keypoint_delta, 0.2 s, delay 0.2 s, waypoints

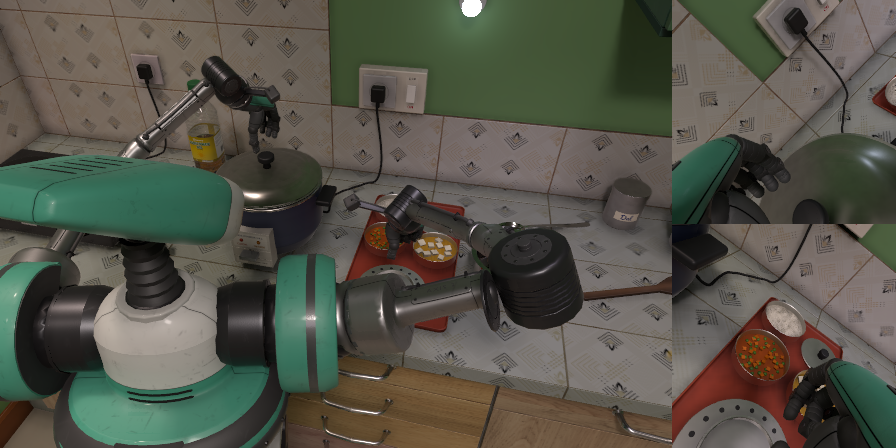R 109 751 831, -7 100 0, 25 2 97, 10, tips 17 29 106, 18 65 108, 6 43 74, -10 40 66, -21 39 60. L -179 592 1040, -3 100 2, -41 1 -91, 57, tips 15 -11 124, 21 -83 126, 4 -83 125, -12 -84 122, -28 -85 110. Base. Camera 879, -1 63 78, 100 2 0

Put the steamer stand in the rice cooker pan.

R501548499495500506493500498t499500499i500500500m500500500r500499500l500499500 L500500501498500494501500503t500500500i500500500m500500500r500500500 B500500500
